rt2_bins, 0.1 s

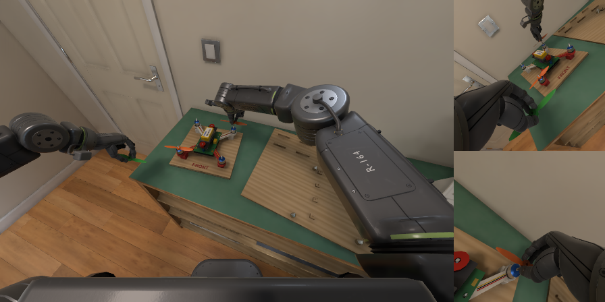R 684 -26 119, 0 0 -100, 91 -42 0, 9, tips 13 28 104, 20 49 105, 5 51 105, -8 36 47, -18 35 43. L 433 324 172, -5 -6 -100, -90 44 2, 9, tips 12 -28 104, 20 -49 106, 5 -51 105, -9 -36 47, -18 -35 43. Base. Head 0 50. Camera 131 3 565, 64 0 -77, 0 -100 0

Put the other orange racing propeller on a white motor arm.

0 128 128 128 128 128 128 255 128 128 128 128 128 128 128 128 128 128 128 128 128 128 128 128 128 128 128 128 128 255 129 128 128 128 128 128 128 128 128 128 128 128 128 128 128 128 128 128 128 128
